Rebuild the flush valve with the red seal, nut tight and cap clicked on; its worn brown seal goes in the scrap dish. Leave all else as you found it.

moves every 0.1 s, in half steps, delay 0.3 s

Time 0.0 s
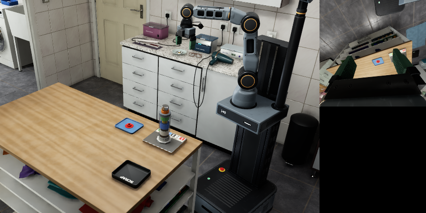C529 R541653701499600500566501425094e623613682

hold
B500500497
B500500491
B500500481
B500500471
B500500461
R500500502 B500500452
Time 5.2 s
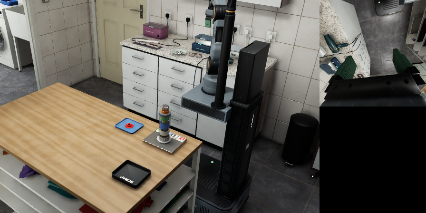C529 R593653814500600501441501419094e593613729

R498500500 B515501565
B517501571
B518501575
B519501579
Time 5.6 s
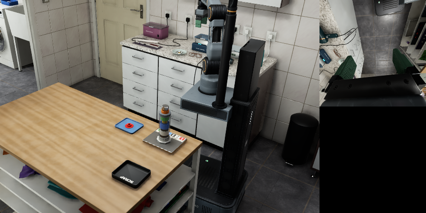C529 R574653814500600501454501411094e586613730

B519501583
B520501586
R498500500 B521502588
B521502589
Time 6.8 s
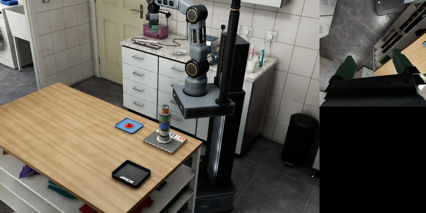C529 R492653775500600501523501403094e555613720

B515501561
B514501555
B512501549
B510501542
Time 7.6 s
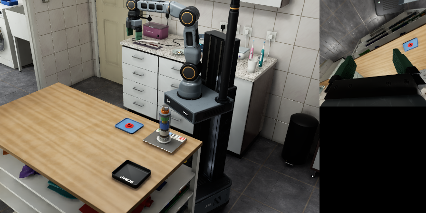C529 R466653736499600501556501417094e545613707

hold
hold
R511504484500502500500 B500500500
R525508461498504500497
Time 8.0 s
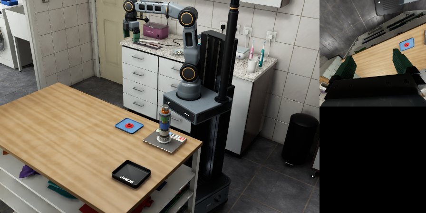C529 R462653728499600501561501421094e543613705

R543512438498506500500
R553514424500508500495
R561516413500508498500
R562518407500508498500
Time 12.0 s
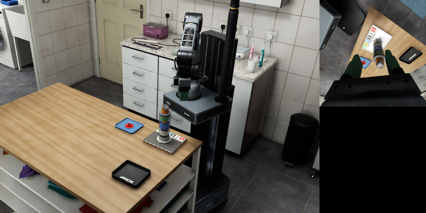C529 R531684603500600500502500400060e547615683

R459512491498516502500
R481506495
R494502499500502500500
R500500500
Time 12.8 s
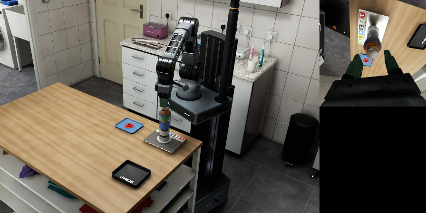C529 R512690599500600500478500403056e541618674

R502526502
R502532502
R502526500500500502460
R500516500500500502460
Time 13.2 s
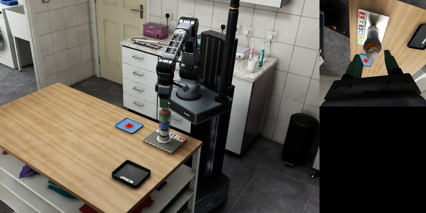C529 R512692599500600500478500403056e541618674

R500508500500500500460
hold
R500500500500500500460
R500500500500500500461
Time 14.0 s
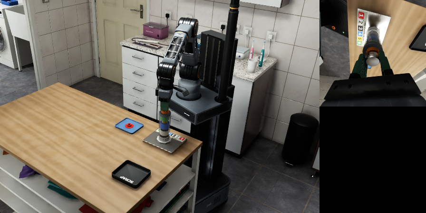C529 R512697599500600500478500402032e540619673

R500488500
R500478500
R500468500
R500468500
R498486500
R500496500
hold
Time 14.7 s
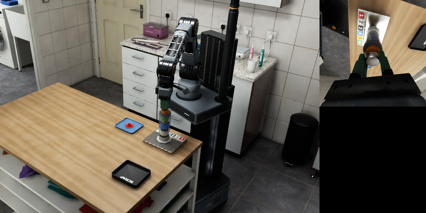C529 R512694599500600500478500402032e541618674

hold
R494492501500502500500
R487484504500504500500
R472492508500508500500
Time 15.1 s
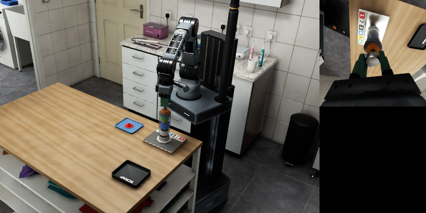C529 R512692599500600500478500402032e541618674

R458512511500510500500
R435530516500512500500
R418542521500512500500
R409550526500514500500
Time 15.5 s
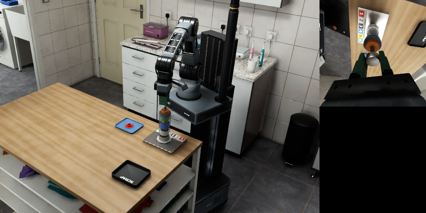C529 R509690600500600500475500403032e540618675

R411556526500516500500
R419566523500518502500
R432580519500518502500
R453594513500518502500
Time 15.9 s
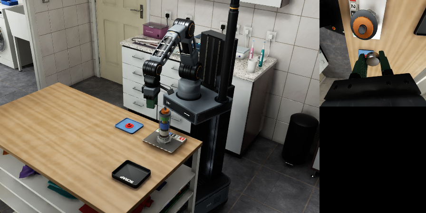C529 R493698603500600500466500406032e534621672

R472604508500518500500
R487610504500516500500
R496608501500516502500
R502598500500514502500
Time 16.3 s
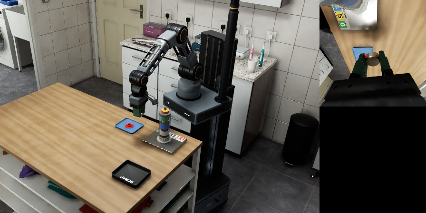C529 R479714607500600500454500411032e524626667

R502586500500510500500
R500564500
R500542500
R502524500
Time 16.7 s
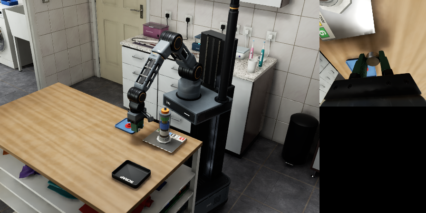C529 R477737608500600500444500417032e518634659

R502514502500500500522
hold
hold
R500502500
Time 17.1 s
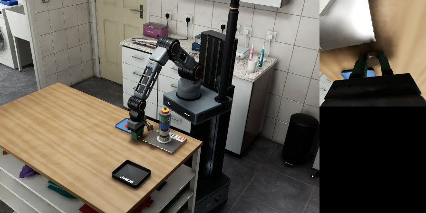C529 R477747608500600500442500418032e515639656

hold
hold
hold
hold
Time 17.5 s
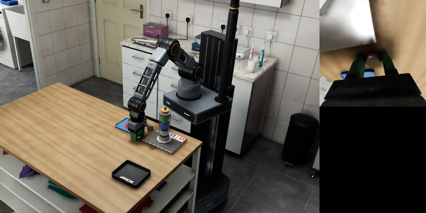C529 R477748608500600500442500418049e514640655

R500480500
R500458500
R500430500
R500410500
R505398497500502500500
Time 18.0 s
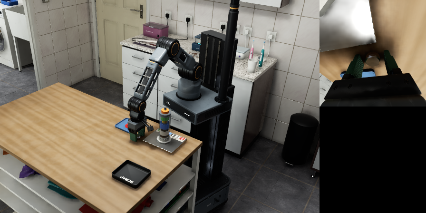C529 R477747608500600500442500418054e515639656

R513396496500504500500
R526398492500506500500
R538402488500510500500
R551410486500514500500
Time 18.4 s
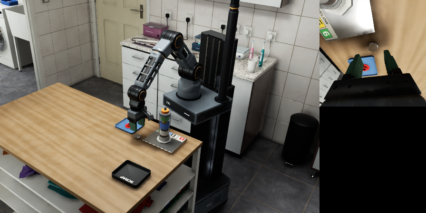C529 R477729608500600500442500419054e520631662

R561416484500516500500
R568422481500518500500
R572424479500518500500
R572428479500518498500
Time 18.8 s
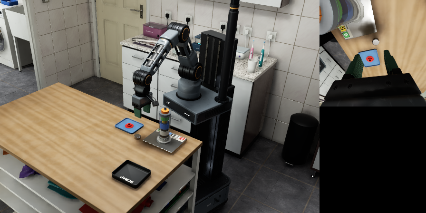C529 R485709606499600500436499423054e529623669

R566436482500518498500
R555454485500518500500
R547476487500516500500
R534504491500514498500
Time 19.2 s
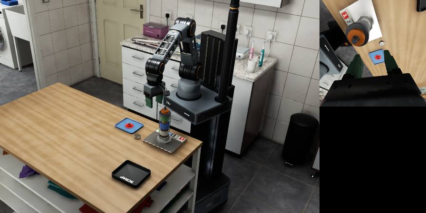C529 R500692602499600500427499432054e537619674

R523524494500514498500
R513534496500512500500
R504534499500508500500
R500522500500504500500
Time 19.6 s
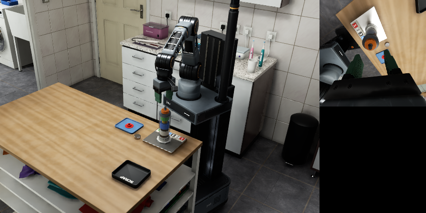C529 R511687599500600500419499441054e541618676

hold
hold
hold
R500516500
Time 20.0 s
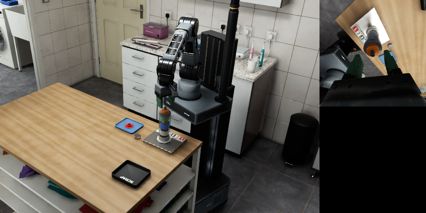C529 R512693599500600500416500446054e541618674

R500534502
R500544502
R500538500500500500460
R500524500500500500460
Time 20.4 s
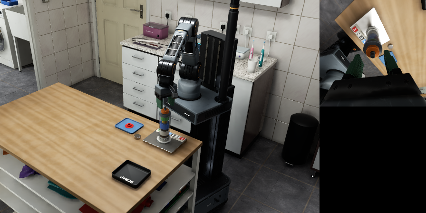C529 R512695599500600500416500446054e541618674

R500510500500500500460
R500502502500500500460
R500500500500500500460
R500500500500500500465
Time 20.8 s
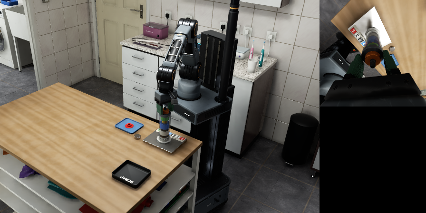C529 R512702599500600500416500446047e540619672

hold
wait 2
R500498500500476500500
R500498500500446500500
R500498500500414500500
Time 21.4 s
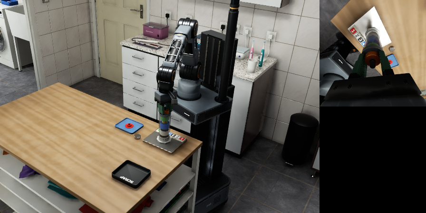C529 R512702599500600500416500446034e540619672

R500498500500394500500
R500498500500384498500
R500498500500384498500
R500498500500382498500
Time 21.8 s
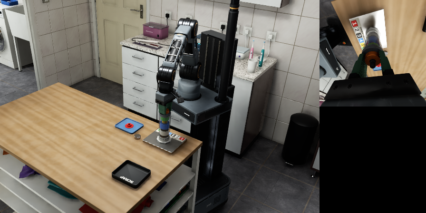C529 R512702599500600500447500415034e540619672

R500498500500384498500
R500498500500382498500
R500498500500382498500
R500498500500384498500
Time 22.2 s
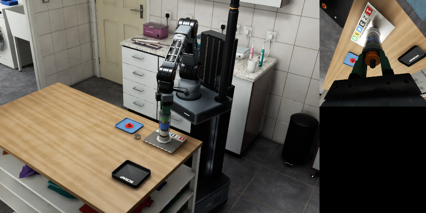C529 R512702599499600500529500404034e540619672

R500498500500384498500
R500498502502382498500
R500498502502382498500
R500498502502382498500
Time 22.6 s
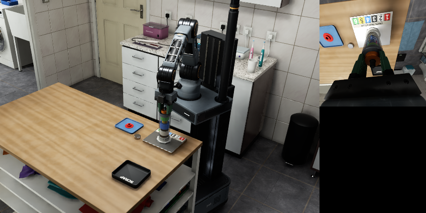C529 R512702599499600499591500458034e540619672

R500498502502384498500
R500498502502384498500
R500498502502384498500
R500498502502382498500
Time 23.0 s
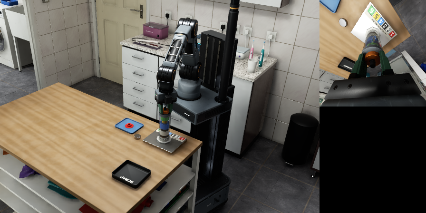C529 R512702599499600499591501541034e540619672

R500498502502382500500
R500498500502384500500
R500498500502382500500
R498498500502382500500
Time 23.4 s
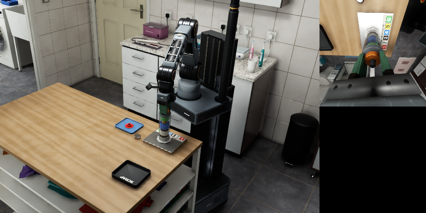C529 R512702599500600499530501595034e540619672

R498498500502386500500
R498498500502404500500
R498498500502428500513
R500498500502460500500
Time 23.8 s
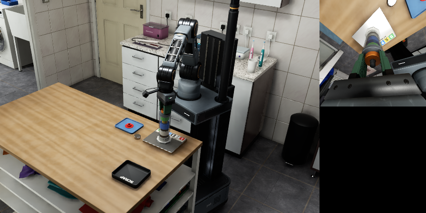C529 R512702599500600499448501586034e540619672

R500500500502486500500
hold
hold
R500500502500500500500
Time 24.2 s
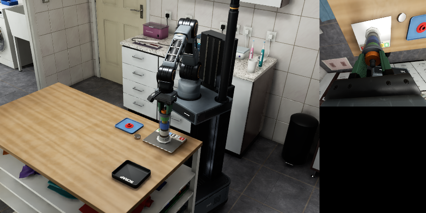C529 R512702599500600499417500556036e540619672

R500500502500504500500
R500500500500526500500
R500500500500552500500
R500500500500582500500
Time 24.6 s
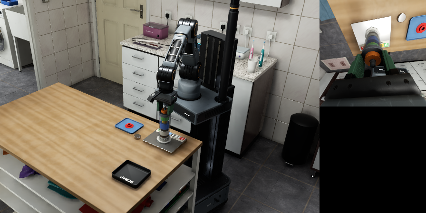C529 R512702599500600500417500556047e540619672

R500500500500604500500
R498500500500614500500
R498500500502616500500
R500498500502614500500
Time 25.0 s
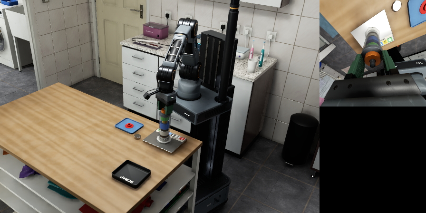C529 R512702599500600500449500586047e540619672

R502500500500616502500
R500500500500616502500
R500500500500616500500
R500500500500616500500
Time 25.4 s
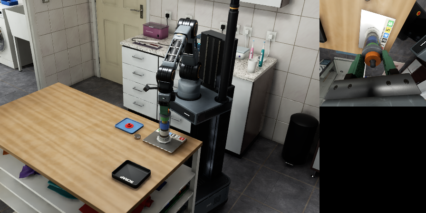C529 R512702599500600500530500595047e540619671

R500500500502616500500
R500498500502616500500
R500500500500614500500
R500500502500616502500
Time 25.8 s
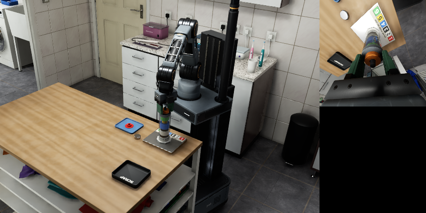C529 R512702599500600500591500541047e540619672

R500500502500616502500
R500500500500616500500
R500500500500616500500
R500500500500616500500
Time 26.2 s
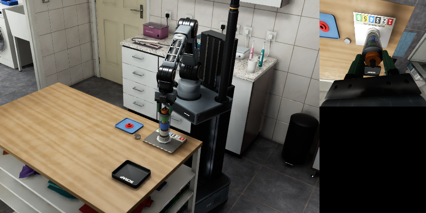C529 R512702599500600500592500460047e540619672

R500500500500616500500
R500500500500616500500
R498500500500616500500
R500500500502616500500
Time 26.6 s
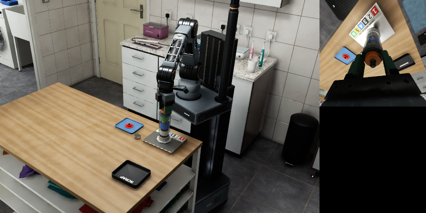C529 R512702599500600500531500405047e540619672

R500500500502616500500
R500500500500614502500
R500498500500610502500
R500498500500594500500
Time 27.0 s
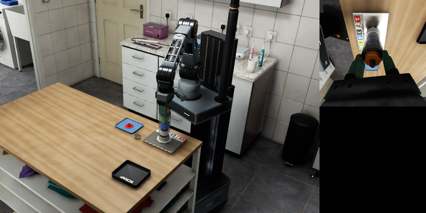C529 R512702599500600500449500414047e540619671

R500498500500572500460
R500500500500540500460
R500500500500514500460
R500502500
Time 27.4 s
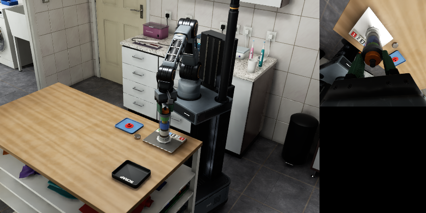C529 R512701599500600500405500469047e540619672

hold
R500500502500500500461
hold
hold
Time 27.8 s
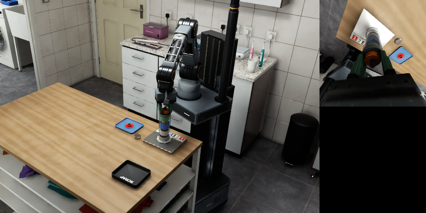C529 R512702599500600500402500481035e540619672

hold
R500500500500474500500
R500500500500444500500
R500500500500416500500
R500500500500396500500
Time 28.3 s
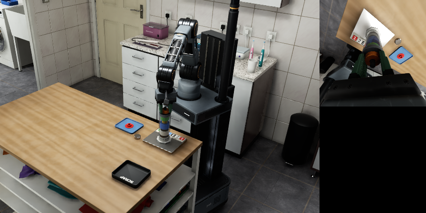C529 R512702599500600500402500479034e540619672

R500500500500386500500
R500500500500386500500
R500500500500384498500
R500500500500384498500
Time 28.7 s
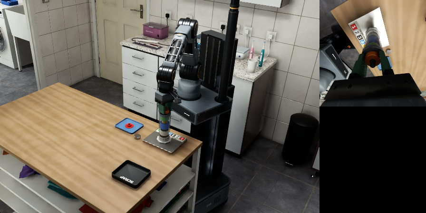C529 R512702599500600500434500425034e540619671

R500500500500382498500
R500500500500384498500
R500500500500384498500
R500500500500384498500
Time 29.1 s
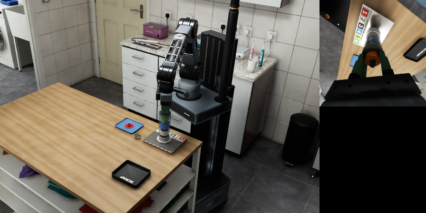C529 R512702599499600500511500401034e540619672

R500500500500382498500
R500500500500386498500
R500500500502384498500
R500500500502384498500
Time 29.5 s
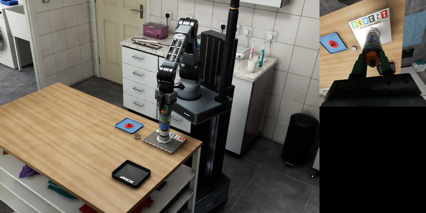C529 R512701599499600499582501443034e540619672

R500500500502384498500
R500500500502386498500
R500500500502384498500
R500500500502384498500
